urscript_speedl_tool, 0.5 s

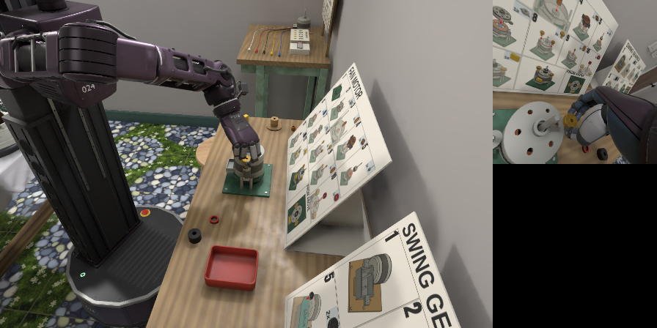R 2 469 598, 0 100 0, 64 0 -77, 16, tips 9 25 103, 20 54 105, 5 53 104, -8 34 49, -18 33 44. Base. Camera 578, 0 63 78, 100 0 0

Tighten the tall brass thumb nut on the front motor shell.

speedl(in_tool([0.002, -0.001, 0.000, 0.00, 0.00, -0.03]), a=5)
rq_move(251)
set_thumb([-0.011, -0.021, 0.007])
set_index([0.002, 0.009, 0.002])
set_middle([0.000, 0.004, 0.001])
set_ring([0.000, 0.002, -0.002])
set_little([-0.001, 0.003, -0.002])
set_base([0.000, 0.000, 0.000])
